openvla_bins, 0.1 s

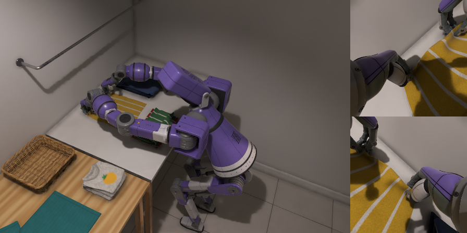R -444 -147 1860, -3 74 68, -97 -17 14, 0, tips 17 46 120, 21 60 124, 4 60 124, -13 59 122. L -523 -30 1731, -3 73 69, 80 43 -42, 0, tips 17 -46 120, 21 -60 125, 4 -59 124, -13 -58 122. Base. Camera 2032, 5 -72 -69

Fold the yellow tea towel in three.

128 128 128 128 128 128 0 128 130 127 128 126 127 128 127 127 128 128 128 128 128 128 128 128 128 0 128 126 127 128 129 128 128 128 128 128 128 128 128 128 128
